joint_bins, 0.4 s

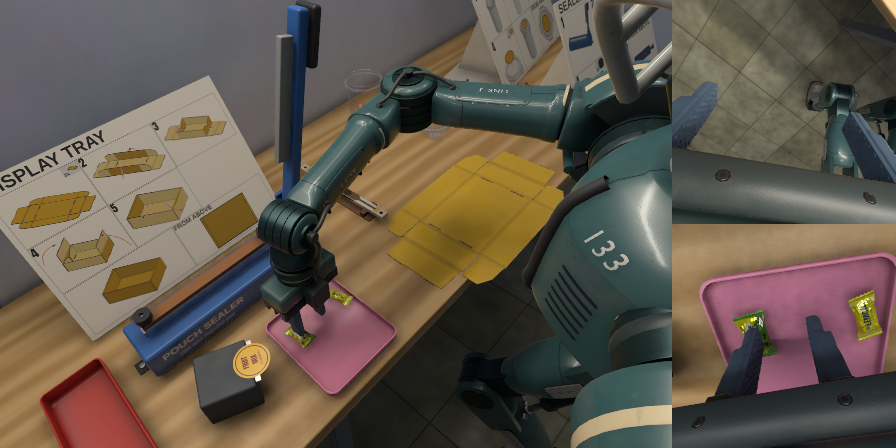R joints 90 9 -96 83 -90 84 -82, 461 29 27, 1 1 -100, -40 -92 -1, 39. L joints 1 105 9 112 108 -94 24, 348 423 169, 0 0 -100, 0 -100 0, 110. Torso joints 312. Base. Camera 244 371 630, 28 -65 -71, -95 -30 -9

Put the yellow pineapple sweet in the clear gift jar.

130 119 131 115 131 131 124 89 128 128 128 128 128 128 128 255 128 128 128 128
